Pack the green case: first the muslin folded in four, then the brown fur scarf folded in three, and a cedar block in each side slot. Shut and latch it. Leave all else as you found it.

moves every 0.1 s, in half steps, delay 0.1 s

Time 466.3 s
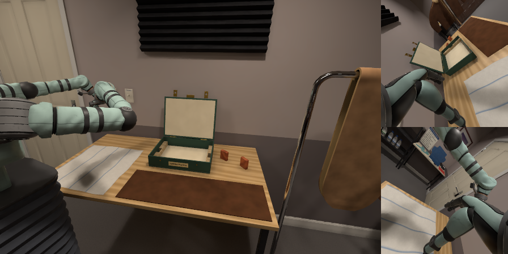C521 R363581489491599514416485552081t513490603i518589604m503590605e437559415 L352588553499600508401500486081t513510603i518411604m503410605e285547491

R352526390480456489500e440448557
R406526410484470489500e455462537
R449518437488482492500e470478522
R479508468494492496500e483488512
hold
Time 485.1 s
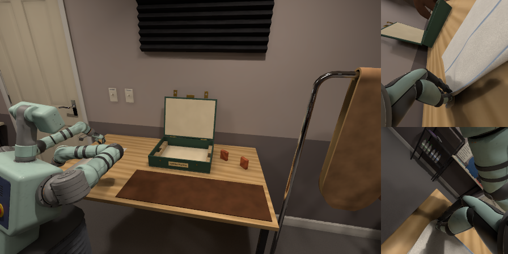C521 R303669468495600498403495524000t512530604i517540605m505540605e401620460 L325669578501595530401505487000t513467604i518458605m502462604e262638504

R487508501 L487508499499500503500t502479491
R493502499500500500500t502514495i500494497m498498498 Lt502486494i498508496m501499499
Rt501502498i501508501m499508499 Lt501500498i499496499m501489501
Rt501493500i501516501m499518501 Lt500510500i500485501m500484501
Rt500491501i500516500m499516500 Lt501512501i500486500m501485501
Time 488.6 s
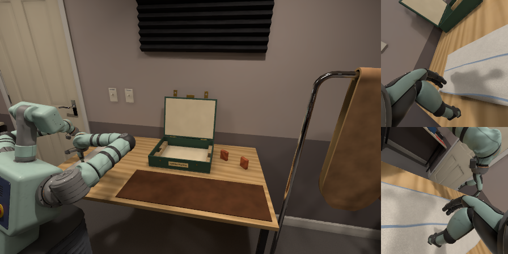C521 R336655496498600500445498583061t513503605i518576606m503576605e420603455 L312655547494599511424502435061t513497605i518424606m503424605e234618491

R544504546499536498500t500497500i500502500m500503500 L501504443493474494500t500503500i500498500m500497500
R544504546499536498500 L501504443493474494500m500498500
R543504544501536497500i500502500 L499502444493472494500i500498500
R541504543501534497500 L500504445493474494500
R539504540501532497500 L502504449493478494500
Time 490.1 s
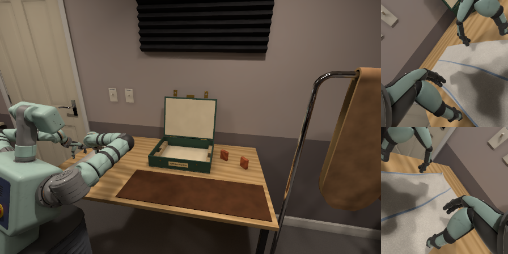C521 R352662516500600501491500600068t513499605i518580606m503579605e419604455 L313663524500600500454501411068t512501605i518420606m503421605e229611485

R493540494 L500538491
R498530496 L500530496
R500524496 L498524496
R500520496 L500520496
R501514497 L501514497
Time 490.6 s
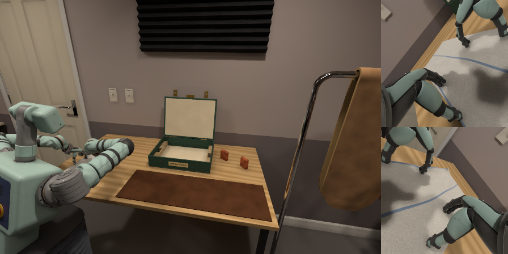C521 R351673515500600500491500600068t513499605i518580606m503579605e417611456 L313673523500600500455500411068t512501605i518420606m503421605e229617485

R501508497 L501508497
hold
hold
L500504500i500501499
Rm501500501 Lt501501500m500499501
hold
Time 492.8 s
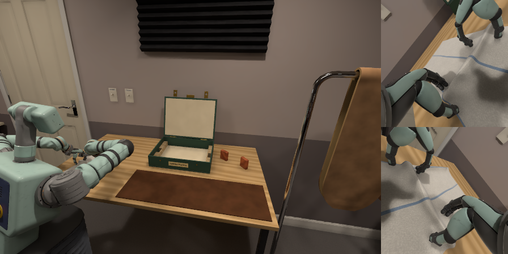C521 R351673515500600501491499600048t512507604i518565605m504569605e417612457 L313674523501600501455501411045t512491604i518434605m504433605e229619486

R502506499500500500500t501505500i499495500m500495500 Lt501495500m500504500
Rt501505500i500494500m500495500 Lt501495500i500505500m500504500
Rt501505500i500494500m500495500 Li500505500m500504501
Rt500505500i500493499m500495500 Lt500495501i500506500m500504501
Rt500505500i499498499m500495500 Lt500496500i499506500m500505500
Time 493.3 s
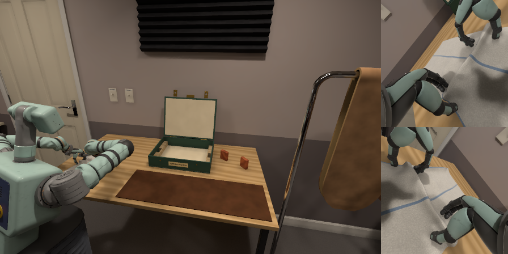C521 R351673516500600501490499600039t512510604i519562606m503562605e417612457 L313674523501600501455501411037t512486604i518437606m504438605e229619486

Rt500505500m500495500 Lt500495500i499506500m500505500
Rt500505500m500495500 Lt500494500i499507500m500506500
Rt500506500m500495500 Li500507500m500505500
Ri500501500m500495500 Lt500494500i500503499m500506500
Rt500506500m500495500 Lt500494500m500506500
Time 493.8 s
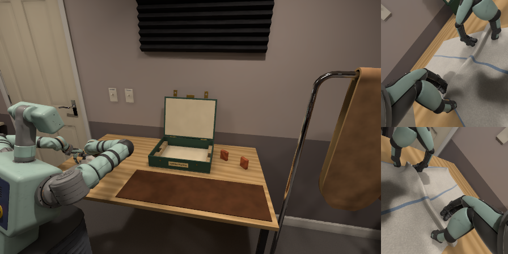C521 R351673515500600500490500600033t512513605i518560605m504556605e417612457 L313673523501600501455501411026t512482605i518442606m504445606e230619486

Rt501506500m500495500 Lt500494499m500506499
Rt501507500m500495500 Lt500493500m500501500
R502506499i500501500m500495500
Rt500502500m500495500 Lt500495498i500503499m500502499
Rm500495500 Lt501486496i499509498m500507498
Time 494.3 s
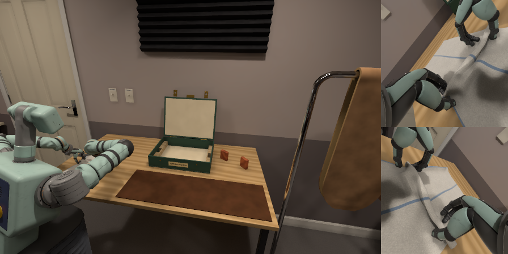C521 R351673515500600500490500600027t512516605i518561605m504549605e417612457 L313673522500600500455500411020t513478605i518443605m504448606e230619486

Rm500495500 Lt502480493i499513497m500509497
Rm500495500 Lt502481493i499511496m500508497
Rm500495500 Li500507498
Rm500495500 Lt501488496i500506498m500504499
Rt501508499i500498500m500499499
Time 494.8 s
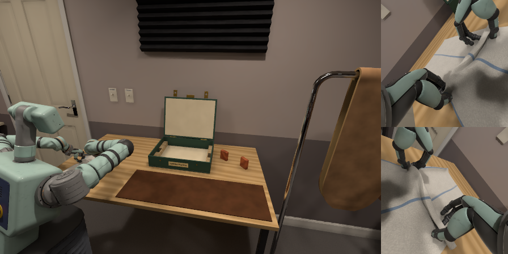C521 R351673516500600500491500600025t512514605i518562605m504543606e417612457 L313674522500600500455500411000t513466602i517452603m504455603e230619486

Rt501516497i500493499m500497498 Li500507498m500505499
Rt502523494i500488497m500495496 Lt501487495i500508497m500506498
Rt502522494i500489497m500494497
Rt502516495i500492498m501493497 Li499509497m500506498
hold
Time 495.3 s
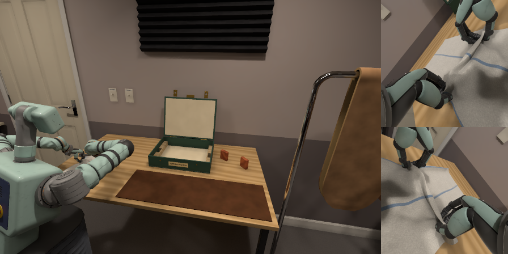C521 R351674515500600500491500600003t514530602i518551603m503540603e417612457 L313674523500600500455501411000t514466602i518453604m504456604e230619486

Rt501512496i500497500m500493498 Lt501486495
Ri499497500 Lt501485494m500506498
Rt500513496i499497500m500492498 Li500509496
Rt500514495i500496499 Li500510496
Rt500515495i500495499
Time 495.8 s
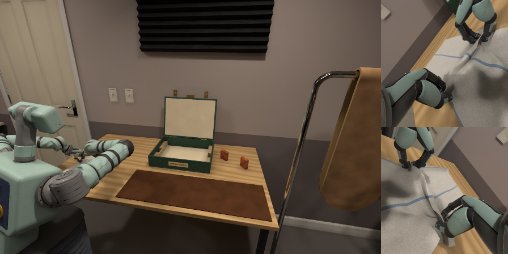C521 R351674515500600501491499600000t515531603i517547603m502537604e417612457 L313674523500600501455501411000t513466603i517453604m503456604e230619486

R501498497m502494497 L499496498
R501488497t500516494i500495498 L499486498m501506498
R501468497t500517494 L499468498m501506497
R503448497i500494498 L501448497t501484494
R502434495 L502434495
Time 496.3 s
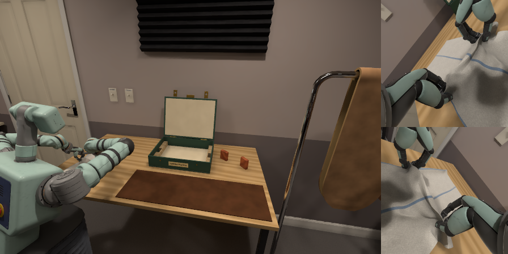C521 R351669516500600501491500600000t515531603i517547603m502538605e418610456 L313669523500600500455500411000t514467603i518453604m504457605e229617485

R500428496 L500426496503500501500m500507497
R501418497504500500500 L499418498504500498500t501484493i499511496
R501410497507500501500 L499412498506500498500
R500406496507500501500t500517493e503444486 L501408497507500497500
R500404496509500500500e500444485 L501404497507500497500t501483493i499512495m502507497
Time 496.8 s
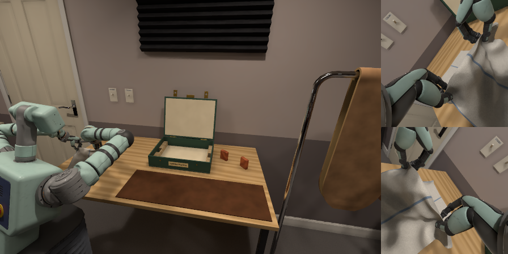C521 R351647515500600504491496599000t515532604i517547604m502538606e419598454 L313648523501600504455504411000t514466603i518453605m502457605e229603483

R505406496509500500500 L505404496507500497500
R512410493509502500500i500493497 L511408495507500495500
R526412489509504500500 L526414495507504495500m500508496
R540418487509504500500 L541418493507506497500
R550422485507506501500 L551424493507506497500
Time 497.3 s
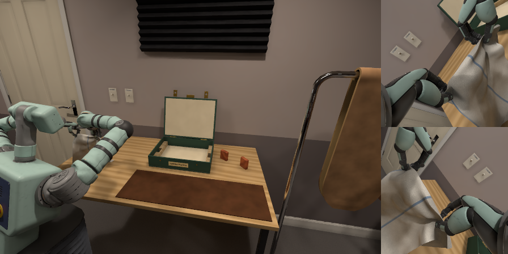C521 R355622514499599513492487599000t515532604i518547604m502539606e422583448 L317623522506599511454512412000t514466604i517453605m505457606e231598483

R555424481506508499500 L560426492509508496500
R557426480508508499500 L563426490509508496500
R558432479509508500500 L563430490507508495500
R563444479506510499500 L568444490505510496500
R568458477504510500500 L574458490505510496500
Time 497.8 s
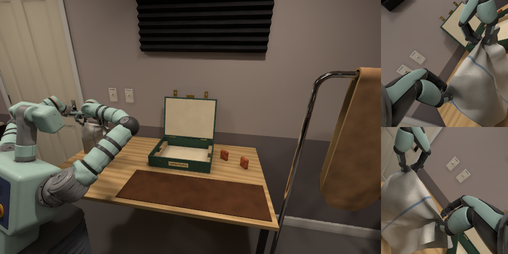C521 R371603510500598521500479598000t515532604i518547604m502539606e432575437 L334603521510598517448519417000t514466604i517453605m504457606e249599499

R575466476504510500500 L578468490505510496500
R577472475504512498500 L583472490506510498500
R577476475502512499500 L583476490505512496500
R578476475502512499500 L582476488503512497500e585508520
R575476476502510499500 L578478490503510497500
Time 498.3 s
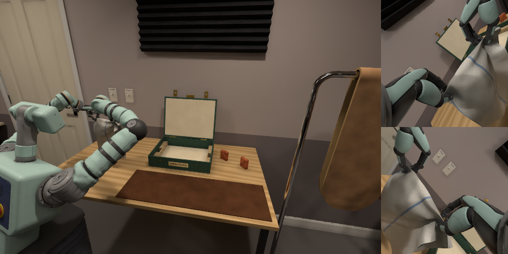C521 R392595504502597524510476597000t515532604i518547604m502539606e443573425 L356596519514597518440523424000t514466604i517453605m504457606e271596508

R569478479502510499500 L574480490503510497500
R554484483502508499500 L558484492503508497500
R536488489502506499500 L537488495503506497500
R517490493 L516492497
R503494497 L504496498
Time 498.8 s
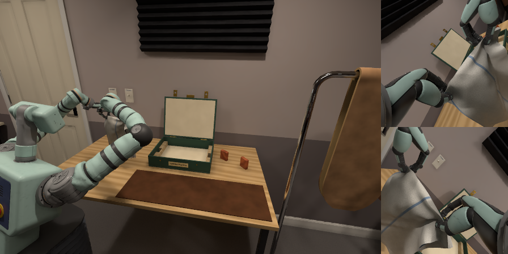C521 R407592500504597526517474595000t515532604i518547604m502539606e451575414 L373592518517597519435525429000t514466604i517453605m504457606e288595509

hold
hold
hold
hold
hold
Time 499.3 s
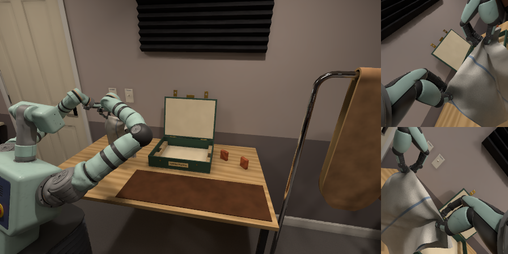C521 R408591500504597526517474595000t515532604i518547604m502539606e451575414 L373592518517597519435526429000t514466604i517453605m504457606e289595509

R495496498 L497498497
L495498498
hold
hold
hold
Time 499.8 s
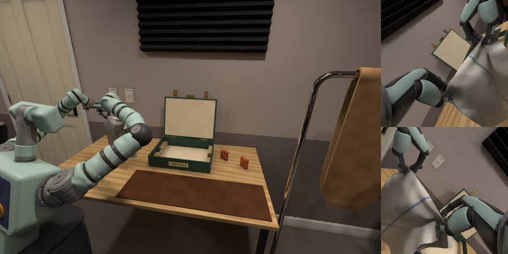C521 R407591500504597526517474595000t515532604i518547604m502539606e451575414 L372592518517597519435526429000t514466604i517453605m504457606e289595509

hold
hold
hold
hold
hold
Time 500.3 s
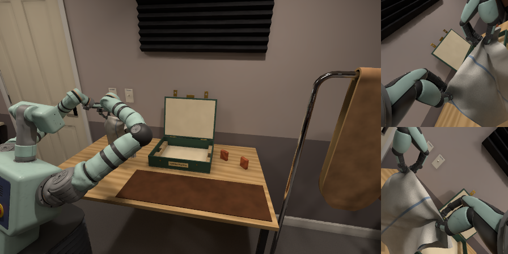C521 R407591500504597526517474595000t515532604i518547604m502539606e451575414 L372592518517597519435526429000t514466604i517453605m504457606e289595509

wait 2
B501495501
B503487504
B505477507
B506468510
B508460512
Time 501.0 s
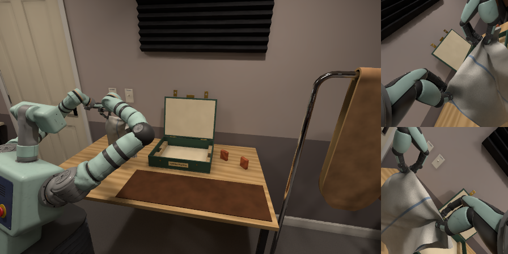C521 R410591500505597525516474595000t515532604i518547604m502539606e456575414 L375592518517597519436526428000t514466604i517453605m504457606e293595508

B510453514
B511446516
B512441518
L503496497 B513438519
B514435519
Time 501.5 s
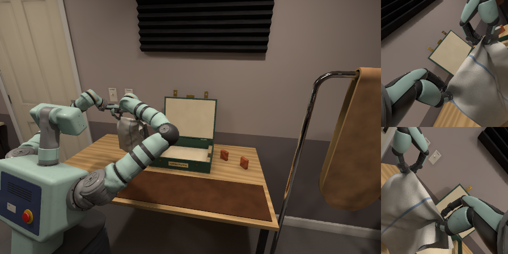C521 R431591498503597526510474596000t515532604i518547604m502539606e481575415 L395592513516597520440526424000t514466604i517453605m504457606e313595499

B514434519
B514434520
B514437519
B513440518
B511444517
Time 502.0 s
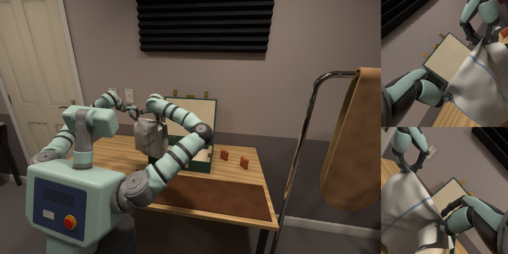C521 R459591498501597526503474596000t515532604i518547604m502539606e514575419 L422592510514597522446526420000t514466604i517453605m504457606e340595490

B510450515
B509457513
B507465510
B505474508
B504483505
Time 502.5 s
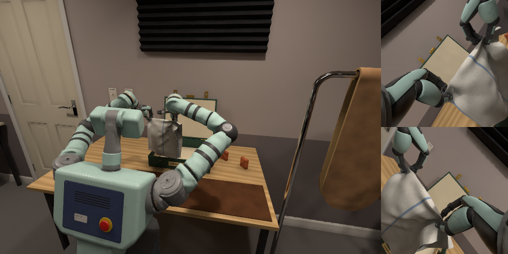C521 R478591498499597526498474597000t515532604i518547604m502539606e537574422 L441592509513597522450526417000t514466604i517453605m504457606e360595484

B502492502
hold
hold
hold
hold
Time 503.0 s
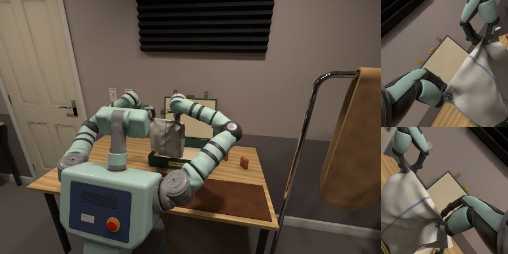C521 R481591499499597526497474597000t515532604i518547604m502539606e542574423 L443592509513597522451526417000t514466604i517453605m504457606e363595483

hold
hold
hold
hold
hold
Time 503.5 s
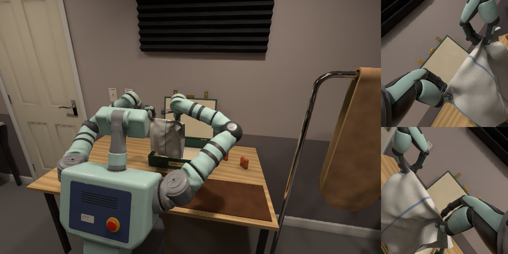C521 R481591499499597526497474597000t515532604i518547604m502539606e542575423 L444592509513597522451526417000t514466604i517453605m504457606e363595483

hold
hold
R508500503 L507500501
R518502507500498500500 L518502505500498500500
R535506515 L533506512500496500500
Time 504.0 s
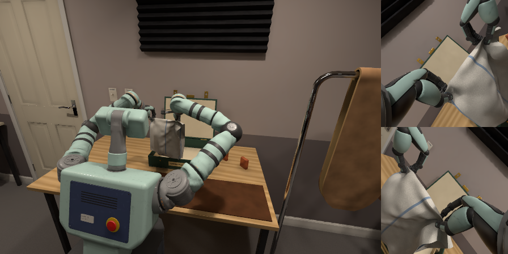C521 R482591499499597526497474597000t515532604i518547604m502539606e542575423 L444592509513597522451526417000t514466604i517453605m504457606e364595483

R549512522500496500500 L546510515500496500500
R557514525 L552512519502496499500
R558514527502496499500 L553512521502496499500
R552518523502496499500 L548518516502496499500
R544524516500496500500 L539524509502496499500
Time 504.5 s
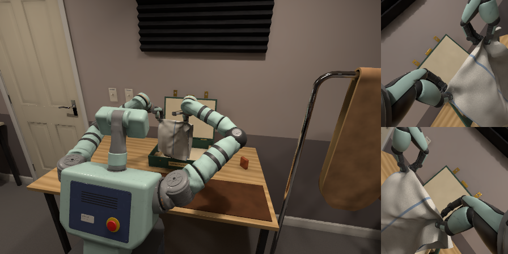C521 R495595506498597526494474596000t515532604i518547604m502539606e547581421 L456596515512597522454525415000t514466604i517453605m504457606e376596485

R528536503 L524536500
R512548493 L511548491501498497500
R500556485 L499556483
R495560483 L495558483
R495558493502500499500 L495558493
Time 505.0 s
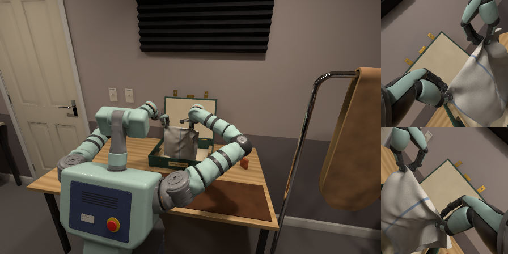C521 R502608507498597526492474596000t515532603i518547604m502539606e552588418 L463608515512596523456526414000t514466604i517453605m504457606e379603486

R501554508503500501500 L500556509502500499500
R506550528504500500500 L504550529504500498500
R509546546506500499500 L507546547506500498500
R510544557509500500500 L509542555507500497500
R510542559509500500500e487532534 L508542558508500494500
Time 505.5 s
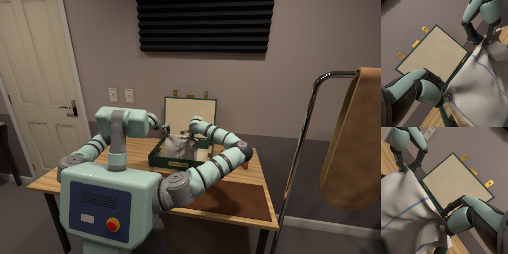C521 R503623512497596529492471595000t515532603i518547604m502539606e554596420 L464623520513596526457529415000t514466604i517453605m504457606e378614487

R511542556511500500500 L508542560510500493500
R511542556511500500500 L510542557511500495500
R511546554512500502500 L511546554511500495500
R511548554513500501500 L508550553510500493500
R510550552513500501500 L508550553510500493500
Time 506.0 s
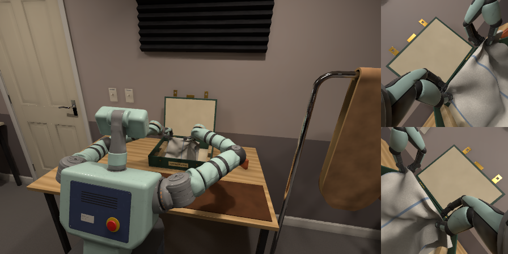C521 R506636529496593537492463592000t515532603i518547604m502539606e550606428 L467636537516593534458537417000t514466604i517453605m504457606e379624486

R510552552513500501500 L507550551510500493500
R510552552513500501500 L509552551512500493500
R509550551513500501500 L509550551513500494500
R510546548511502500500 L508548549511500495500
R508544544511502500500 L507546545510500493500
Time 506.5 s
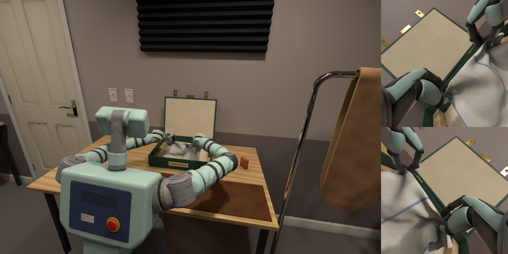C521 R509651544495588547492453588000t515532603i518547604m502539606e544619436 L470651552521588542460547421000t514466604i517453605m504457606e383632484

R505540537511500500500 L505540537508500494500
R505534531509500500500 L504534529507500497500
R505528526509502500500 L502528525507500497500
R502524521 L501524522506500498500
R502518514504500500500 L502518514504500498500
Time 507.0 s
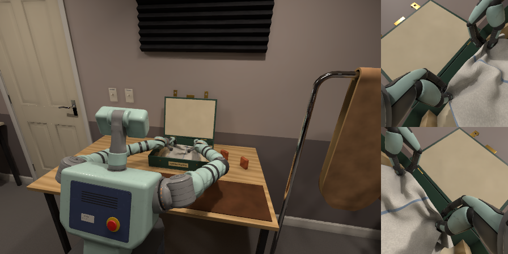C521 R511663555495584554493446584000t515532603i518547604m502539606e536629442 L472663563524584548462554425000t514466604i517453605m504457606e390636482

R501510508t500516493 L500510509503500497500
Rt499510496i499498499m501498497 Lt500490495i500507497m499502497
Rt498498500i500506501m501510500 Lt499503500i501497500m499492500
Rt498489501i500511502m501516500 L497496497t499513501i501490501m499486500
Rt498486502i500511502m501515500 Lt499515502i501488501m500485501
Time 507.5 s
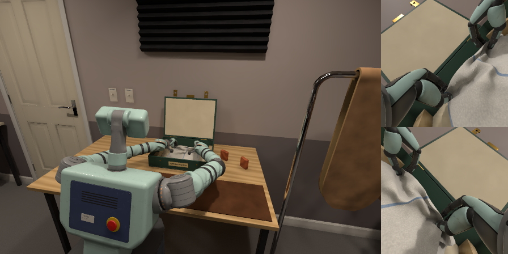C521 R512666558495583555493444583000t515533603i517549604m502542605e533631443 L472666566525583550462556426000t514466603i517452605m503455605e393637481

R497498497t499490501i500506501m501512500 Lt499511501m500491500
Ri500502500m501506500 L498496496i500497500
hold
hold
hold
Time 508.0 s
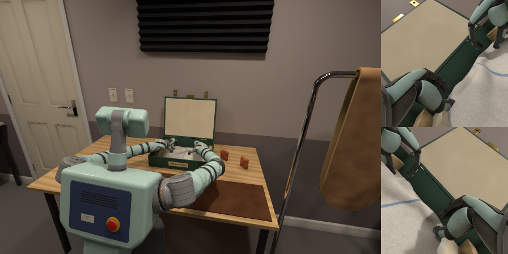C521 R512666558495583555493444583026t513520604i518558606m504559605e532631443 L472666566525583550462556426026t513480604i518441606m503441605e393638481

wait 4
R498496494
hold
hold
R498486494t500498500i500503500m500503500 L498486494t500503500i500498500m500498500
R497474493 L497474493
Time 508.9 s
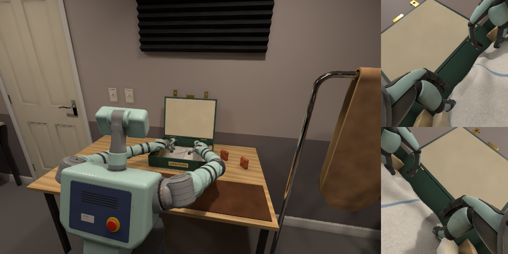C521 R512666558495583555493444583026t513520604i518559605m504559605e533631443 L472666566525583550462556426027t513480604i518441606m503441605e393638481

R494458487t500494500i500506500m500505500 L495458489498500501500t500505500i500494500m500495500
R496444480496500500500t500497500i500502500m500502500e516454497 L495444483496500502500t500502500i500498500m500498500e488470512
R496432467487500499500t500494500i500505500m500505500 L489430470490500507500t500505500i500495500m500495500
R494424452480500498500t500498500i500501500m500502500 L483424455482500510500t500502500i500498500m500498500
R491424439475498498500t500496500i500504500m500504500 L479424442477502512500t500504500i500496500m500496500
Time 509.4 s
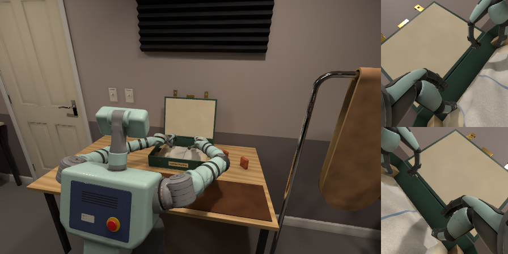C521 R512654554495585552493448585036t513515604i518564606m504564605e538621441 L471655562523585546461552424036t512485604i518436606m503436605e388631484

R490432432471494498500 L479430431473504514500
R488450433472488497500i500502500 L480448419478512514500
R485470437479480496500 L482470409483520512500e463478505
R481488441485472496500 L484488404487526510500
R478498444489468496500 L487500399491532508500
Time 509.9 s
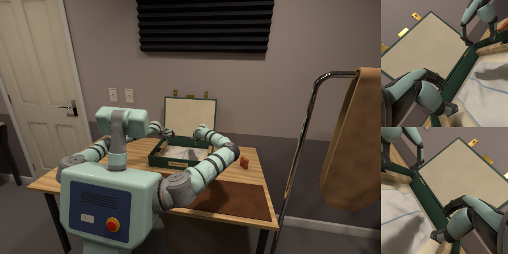C521 R509640537495595532484468593044t513511604i518568606m504568605e546603433 L466640542516595528450532420044t512489604i518433606m503433605e378623486

R478504444489466496500 L488506396492534508500
R478506444489464496500 L488506396491534508500
R478506444492464497500 L488506396491536508500
R478506444492466497500 L487508395490534507500
R476506445489466496500 L487506395492534506500
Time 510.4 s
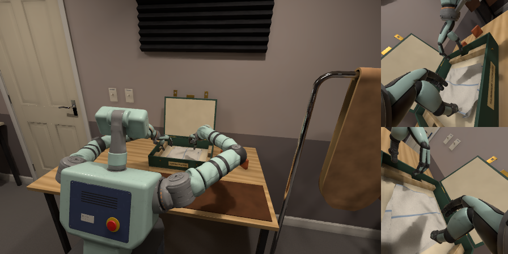C521 R504642521491597521454477586044t513511604i518568606m504568605e551604426 L463642513516597517425523438044t512489604i518433606m503432605e367623485

R477506447489466496500 L488506396492534508500
R477508447492466497500 L492506397491534508500
R473506448492466497500 L495506398492534508500
R467506449493466494500e499502503 L502506394494534507500
R460506452493466494500 L508506394495534509500
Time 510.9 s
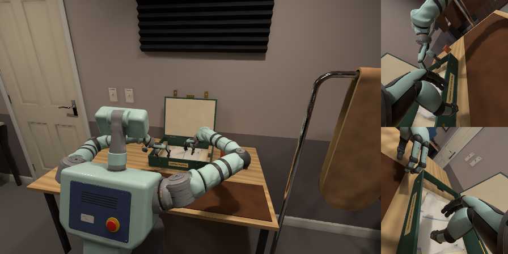C521 R498644506491599511428486568044t513511604i518568606m504568605e554606422 L461644485513599507408514463044t512489604i518433606m503432605e363622485

R456506454495466493500 L514506396495534509500
R451506454495468493500 L515506395495532509500
R451506454495468493500 L517506394497532508500
R451506454495468493500 L517506394497532508500
R455510456495470493500 L516510401497530508500
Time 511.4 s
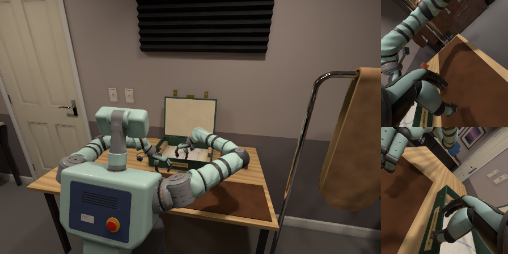C521 R486647493495600504410494543044t513511604i518568606m504568605e553606424 L465647456506600501400506493044t512489604i518433606m503432605e374620486

R459516461497474493500 L514516411499528507500
R470530472498480494500 L509530435498520505500
R481542482497488497500 L505542461499512503500e523546492
R490538491 L502538480
R497528497 L499528492
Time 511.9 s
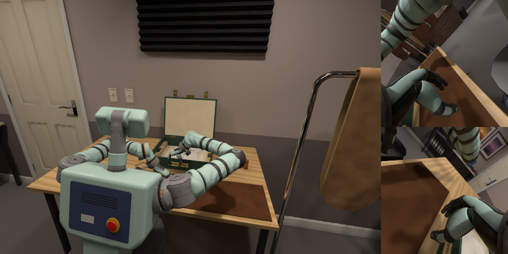C521 R478654484500600500403500523044t513511604i518568606m504568605e551609428 L468654436500600499401500514044t512489604i518433606m503432605e389624485

R497512499 L497512497
hold
L499498498
hold
R499498498
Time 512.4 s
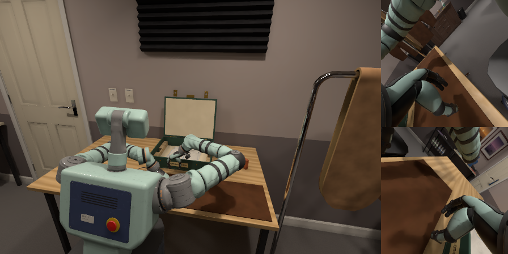C521 R477658484500600500403500523044t513511604i518568606m504568605e551611428 L468659435500600499401500515044t512489604i518433606m503432605e389627485

hold
L497496499
hold
hold
R498496501e497496503 L498496501
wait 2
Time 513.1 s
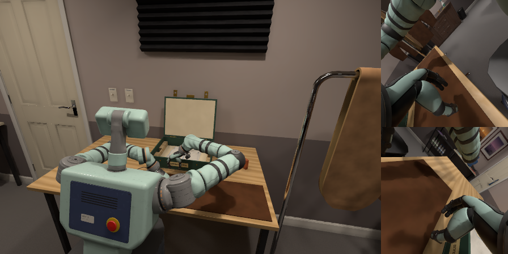C521 R478658484500600500403500523044t513511604i518568606m504568605e551611429 L468658435500600499401500515044t512489604i518433606m503432605e389627485

hold
R497510499 L497510499
R497524499 L498524501
R497534499 L498534501
R497538499 L496540502
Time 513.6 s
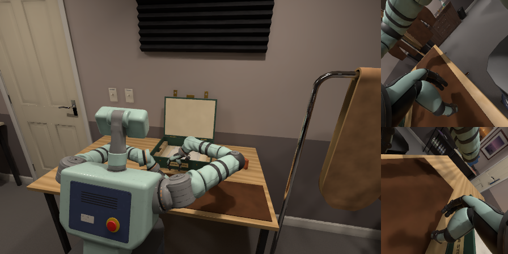C521 R477662484500600500403500523044t513511604i518568606m504568605e550612429 L468662436500600499401500515044t512489604i518433606m503432605e388630484

R497536497 L498536501
R497528497 L497528499
R499522498 L497522499500502500500
R499518498 L499520498
R499514498 L499512498
